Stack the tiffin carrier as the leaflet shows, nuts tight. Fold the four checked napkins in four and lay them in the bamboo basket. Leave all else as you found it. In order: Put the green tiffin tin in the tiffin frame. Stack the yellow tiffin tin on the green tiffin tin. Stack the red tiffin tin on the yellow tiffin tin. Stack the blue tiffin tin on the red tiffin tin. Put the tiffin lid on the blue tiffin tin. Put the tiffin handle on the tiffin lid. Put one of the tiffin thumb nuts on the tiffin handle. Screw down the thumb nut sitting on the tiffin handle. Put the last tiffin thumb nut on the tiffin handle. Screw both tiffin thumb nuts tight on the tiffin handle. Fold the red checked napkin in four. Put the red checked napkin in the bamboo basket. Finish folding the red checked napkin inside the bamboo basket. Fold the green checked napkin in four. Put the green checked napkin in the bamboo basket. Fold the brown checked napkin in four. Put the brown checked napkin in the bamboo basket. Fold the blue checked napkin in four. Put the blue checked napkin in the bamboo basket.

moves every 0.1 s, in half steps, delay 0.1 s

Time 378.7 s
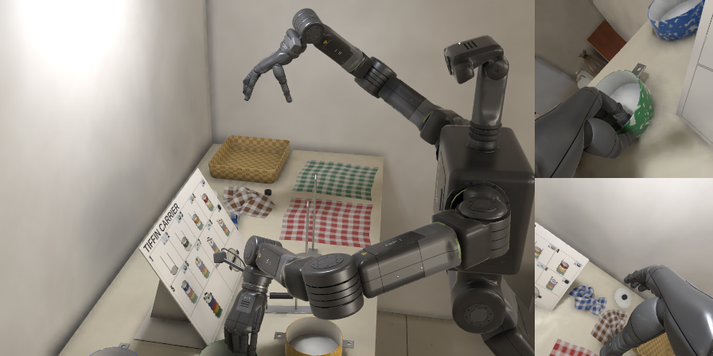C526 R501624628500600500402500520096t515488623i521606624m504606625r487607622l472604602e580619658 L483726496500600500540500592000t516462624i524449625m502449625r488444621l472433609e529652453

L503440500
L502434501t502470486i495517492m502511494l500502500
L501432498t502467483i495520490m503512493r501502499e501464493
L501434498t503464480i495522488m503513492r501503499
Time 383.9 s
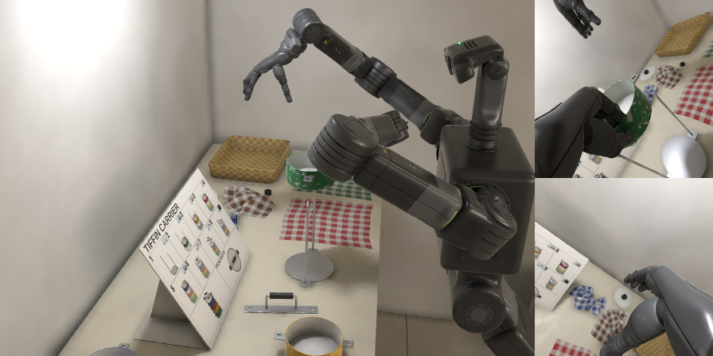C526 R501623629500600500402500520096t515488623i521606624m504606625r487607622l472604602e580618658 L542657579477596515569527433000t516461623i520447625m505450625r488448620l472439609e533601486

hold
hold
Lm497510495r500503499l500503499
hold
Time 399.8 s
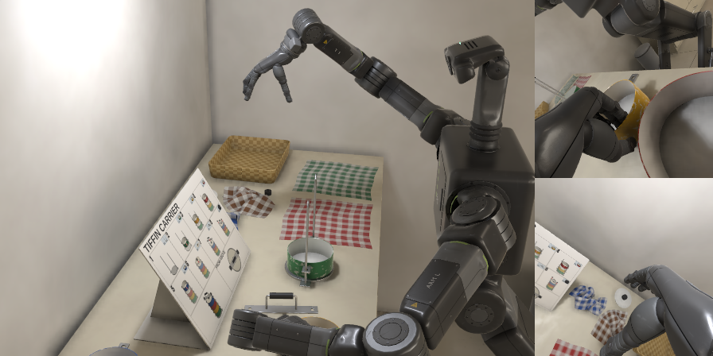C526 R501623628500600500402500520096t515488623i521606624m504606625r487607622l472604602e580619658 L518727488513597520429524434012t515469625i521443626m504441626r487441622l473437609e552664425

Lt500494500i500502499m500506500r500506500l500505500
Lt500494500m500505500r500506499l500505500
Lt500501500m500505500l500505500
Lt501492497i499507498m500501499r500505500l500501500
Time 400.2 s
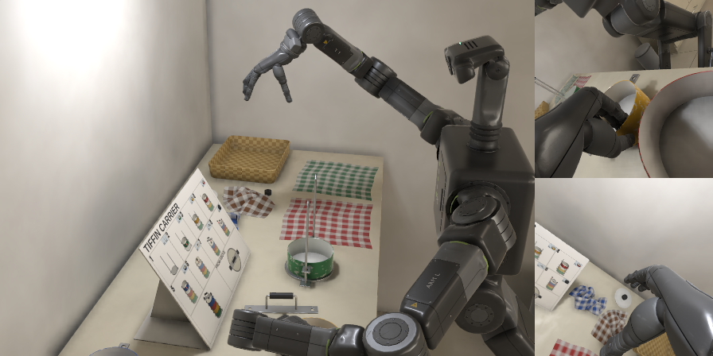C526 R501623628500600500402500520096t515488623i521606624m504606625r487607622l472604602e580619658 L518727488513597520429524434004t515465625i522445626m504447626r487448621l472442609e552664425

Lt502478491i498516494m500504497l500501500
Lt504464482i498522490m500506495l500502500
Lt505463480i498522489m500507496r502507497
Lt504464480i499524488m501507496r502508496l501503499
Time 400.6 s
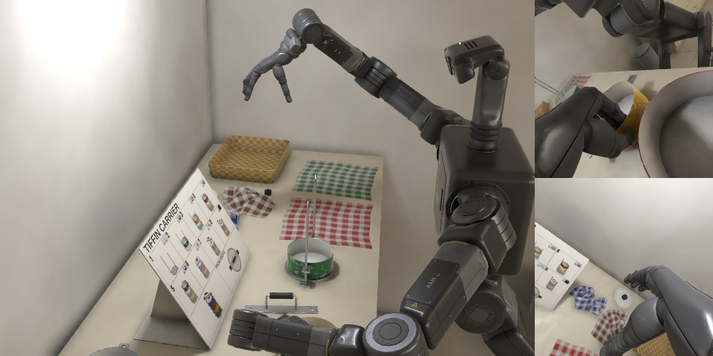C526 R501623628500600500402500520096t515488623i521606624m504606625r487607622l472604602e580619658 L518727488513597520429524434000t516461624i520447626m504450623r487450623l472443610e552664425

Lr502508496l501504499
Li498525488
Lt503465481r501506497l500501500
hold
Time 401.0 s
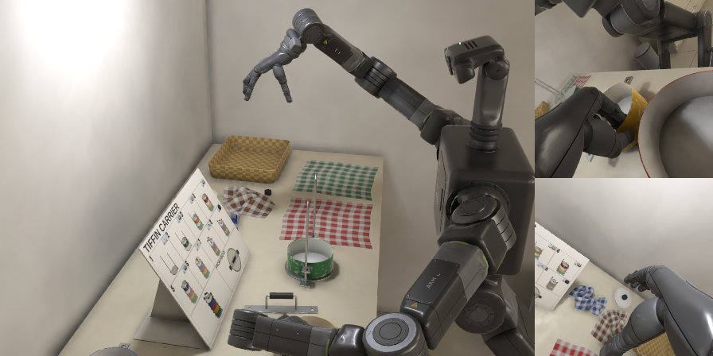C526 R501623628500600500402500520096t515488623i521606624m504606625r487607622l472604602e580619658 L518727488513597520429523434000t517461623i520446626m505451623r488453621l473446609e552664425

hold
L503478500
L503456500
L502430501
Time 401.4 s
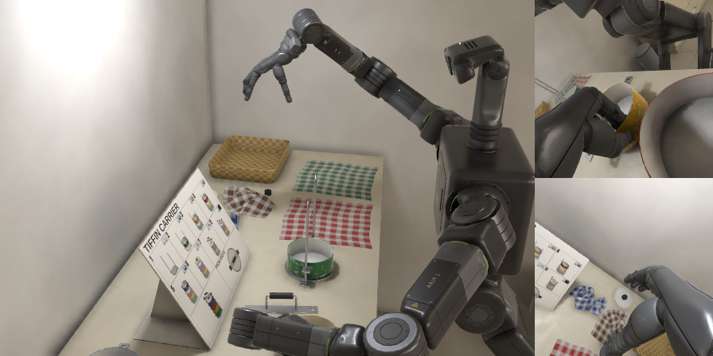C526 R501623628500600500402500520096t515488623i521606624m504606625r487607622l472604602e580619658 L518724488513597520429523434000t517461624i520447626m505451623r487453622l473446609e553663424

L502414501e503466487
L502406501
L502406501
L503408503501492498500t502465481i498526487m499505498l500501500
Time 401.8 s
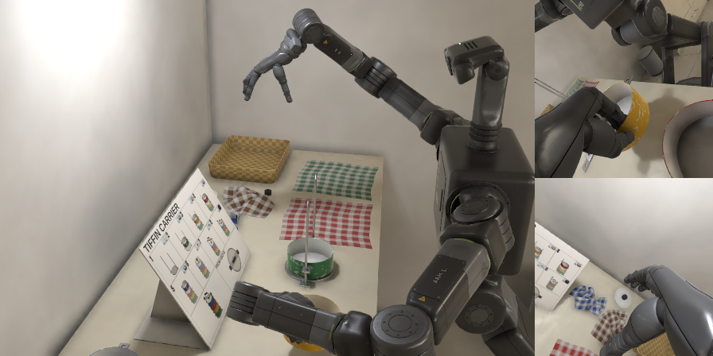C526 R501623628500600500402500520096t515488623i521606624m504606625r487607622l472604602e580619658 L518707488513597520429523434000t517461624i520447626m505451623r487453622l473446609e553657422

L503406505501484498500
L503404513500480500500
L498400522500480500500
L493402531500480500500e494470501
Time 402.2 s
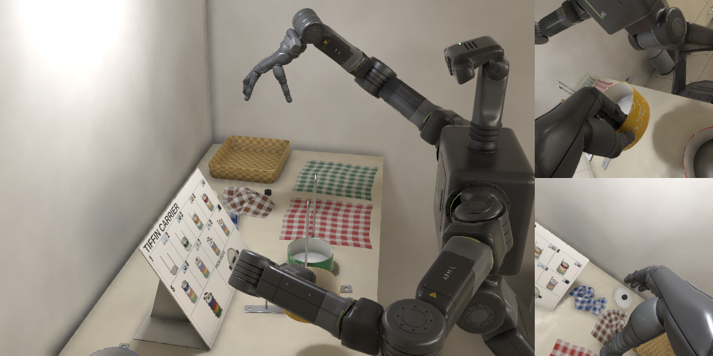C526 R501623628500600500402500520096t515488623i521606624m504606625r487607622l472604602e580619658 L517689490510597521437523426000t516462624i521447626m504451623r487452622l473446609e555652419

L490400538501478498500
L489404545501478498500
L489410548500480500500
L489420551500480500500
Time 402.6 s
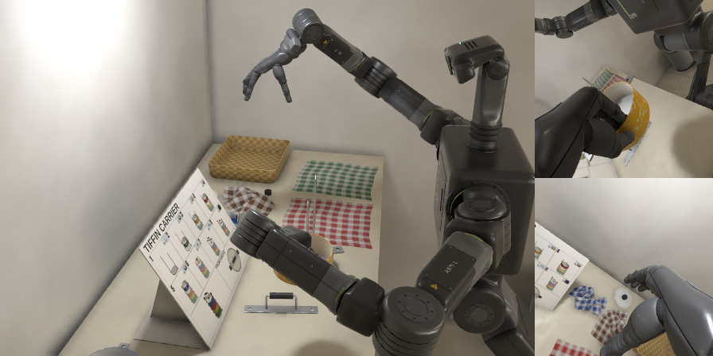C526 R501624628500600500402500520096t515488623i521606624m504606625r487607622l472604602e580619658 L515671498508597522449523417000t516462624i521447626m504451623r487452622l473446609e552647422

L491430552502480501500t501465481i497525487l499501499
L497444552502480501500
L499456551502478501500e490480510
L506472549501474498500
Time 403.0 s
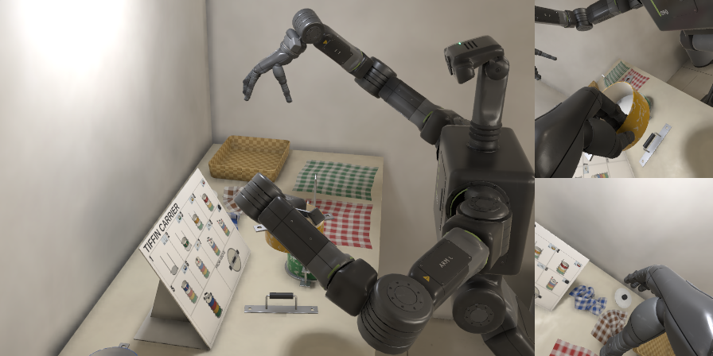C526 R501623628500600500402500520096t515488623i521606624m504606625r487607622l472604602e580618658 L513659508504597523461523411000t516462624i522447626m504451623r487452622l473446609e548643425

L515480548500470500500
L523488547500466500500
L528486551502464501500
L533488555502464501500
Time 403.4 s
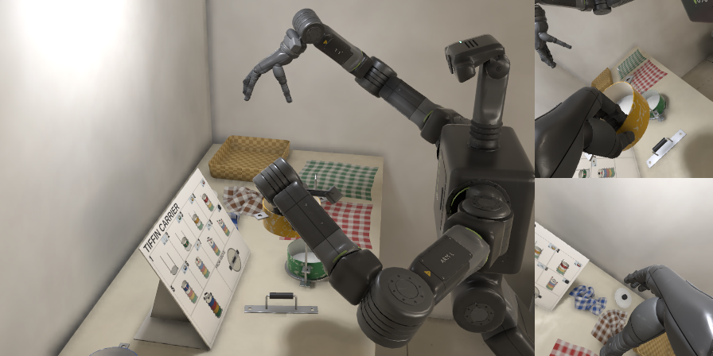C526 R501624628500600500402500520096t515488623i521606624m504606625r487607622l472604602e580618658 L516657518500597523481523404000t516462624i522447626m504451623r487452622l473446609e549641424

L536488558502466501500t500465481l500501500
L537490559500466500500
L537490562500464500500e488470511
L540492569500464500500
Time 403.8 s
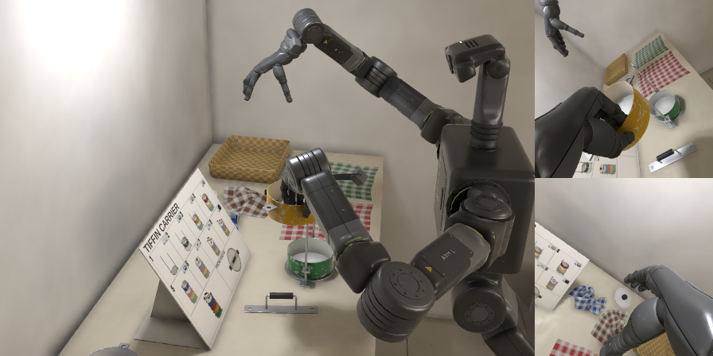C526 R501624628500600500402500520096t515488623i521606624m504606625r487607622l472604602e580618658 L523655531493597521507522403000t516462624i522447626m504451623r487452622l473446609e548637426

L541492570503464500500
L540492574503464500500
L539494576500466500500
L536496579500470500500
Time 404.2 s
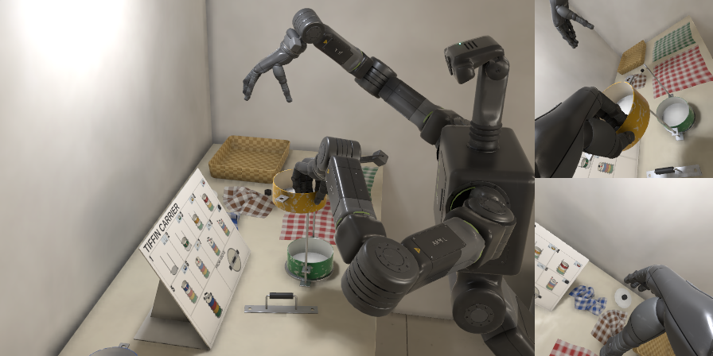C526 R501623628500600500402500520096t515488623i521606624m504606625r487607622l472604602e580619658 L529654544489597520526522406000t516462624i522447626m504451623r487452622l473446609e540629435

L537498582500472500500t499465482
L538498586502474501500
L540500590502474501500e458448618
L544500595503476500500e467450636
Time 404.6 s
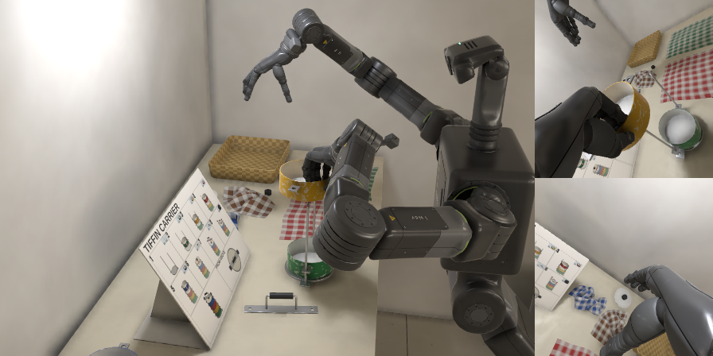C526 R501624628500600500402500520096t515488623i521606624m504606625r487607622l472604602e580619658 L536655561485597517543522412000t516462624i522447626m504451623r487452622l473446609e531620455

L544500595501476498500e477452639
L538502580500480500500
L526502557502486501500
L513500529502492501500
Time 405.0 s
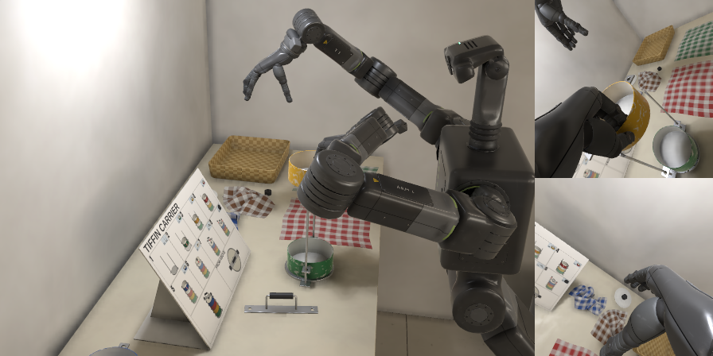C526 R501624629500600500402500520096t515488623i521606624m504606625r487607622l472604602e580619658 L543656577484598515554521419000t516462624i522447626m504451623r487452622l473446609e527613478

hold
L501496496
hold
hold
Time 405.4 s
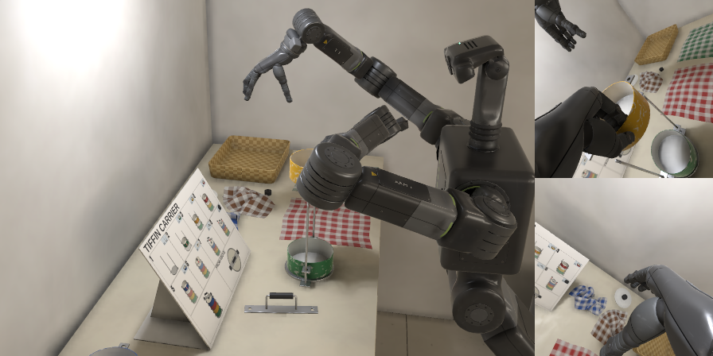C526 R501623628500600500402500520096t515488623i521606624m504606625r487607622l472604602e580618658 L543656578483597515555522420000t516462624i522447626m504451623r487452622l473446609e527613480

Lt498465481m501503498
hold
L504498495
L502498494
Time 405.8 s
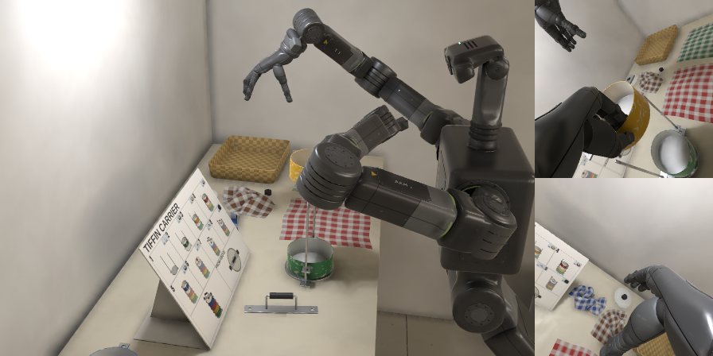C526 R501624629500600500402500520096t515488623i521606624m504606625r487607622l472604602e580619658 L544656578483598515555522419000t516462624i522447626m505451623r487452622l473446609e527613481

hold
hold
hold
L501506498500498500500
L500518500501496498500
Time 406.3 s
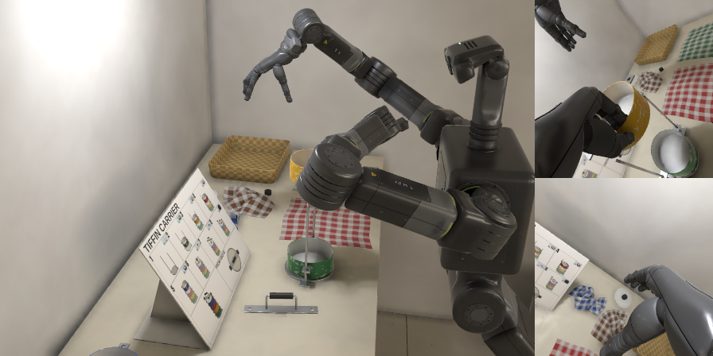C526 R501624628500600500402500520096t515488623i521606624m504606625r487607622l472604602e580619658 L543656578483597515555522420000t516462624i522447626m505451623r487452622l473446609e527613481

L498530499500494497500
L498538499501492496500
L501544498500494497500
L503546500
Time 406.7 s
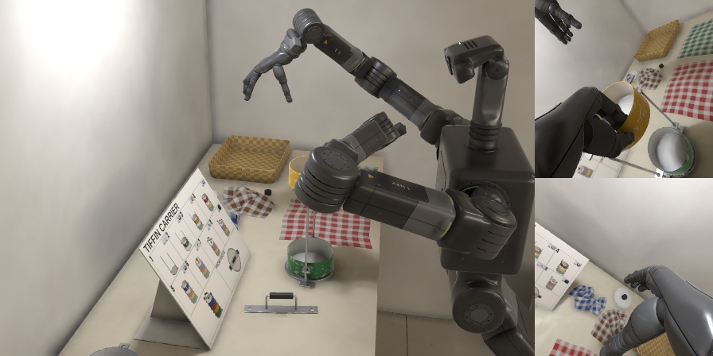C526 R501624628500600500402500520096t515488623i521606624m504606625r487607622l472604602e580619658 L543663578485598514559520422000t516462624i522447626m505451623r487452622l473446609e526617483

L504538498
L503526497e496514505
L503512497e498500499
Le500498500
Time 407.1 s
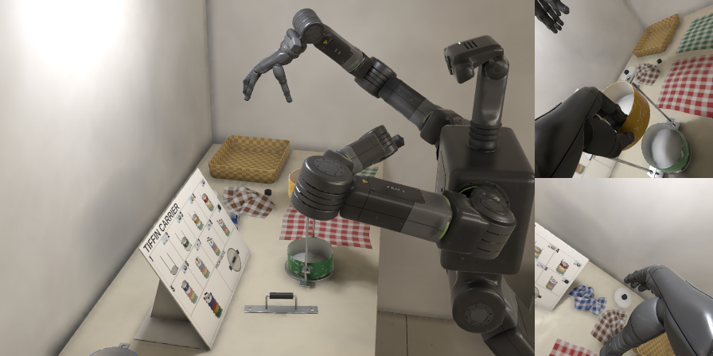C526 R501624628500600500402500520096t515488623i521606624m504606625r487607622l472604602e580618658 L543670578486598514560520422000t516462624i522447626m505451623r487452622l473446609e525620484

hold
hold
Li497526487m500503499
hold
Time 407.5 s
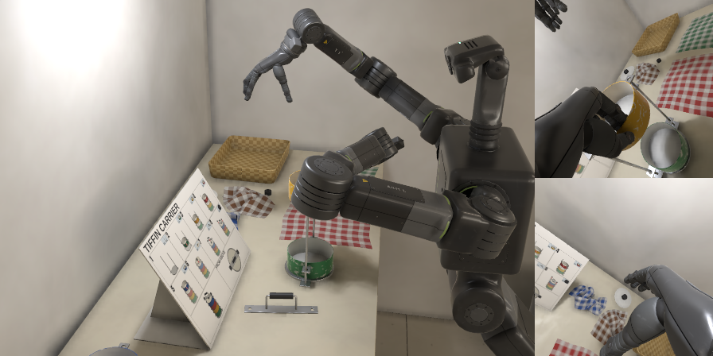C526 R501624628500600500402500520096t515488623i521606624m504606625r487607622l472604602e580618658 L543670578486598514560520422000t516462624i521447626m505451623r487452622l473446609e525620484

hold
L501498496
hold
hold
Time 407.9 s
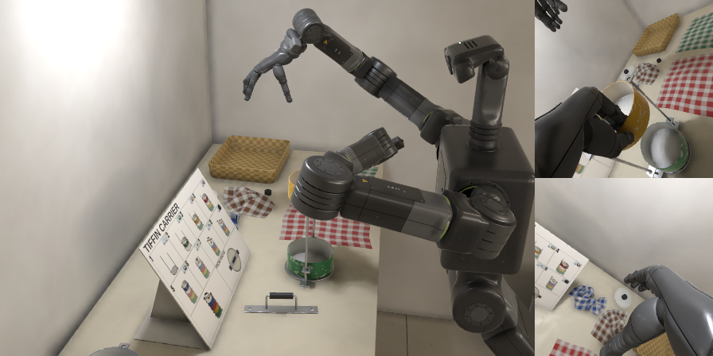C526 R501624628500600500402500520096t515488623i521606624m504606625r487607622l472604602e580618658 L543670578486598514560520422000t515462624i521447626m505451624r487452622l473446609e525620484

L500496497
hold
hold
L503500497t498466482i498526486l501501500
L503504497
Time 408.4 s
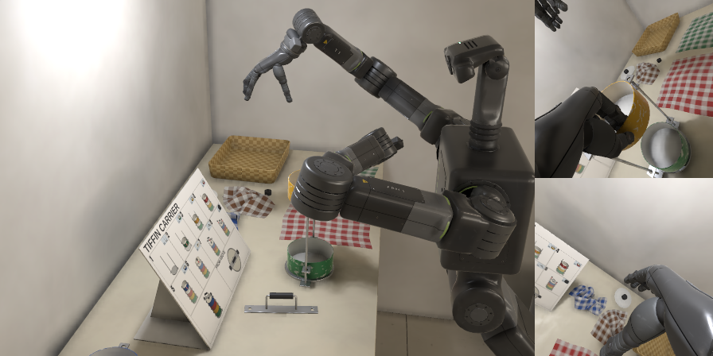C526 R501624628500600500402500520096t515488623i521606624m504606625r487607622l472604602e580618658 L543670578486598514560520422000t515462624i521447626m505451624r487452622l473446609e525620483

L503510497
L501514498
L501516498
L501514498
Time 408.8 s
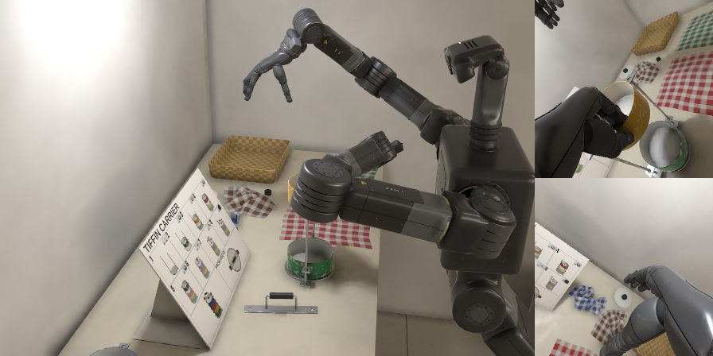C526 R501624628500600500402500520096t515488623i521606624m504606625r487607622l472604602e580618658 L543673578486598514560520422000t515462624i521448626m505451624r487452622l473446609e524622484

L503514497
L503514497
L501510498
L501506498l499501499
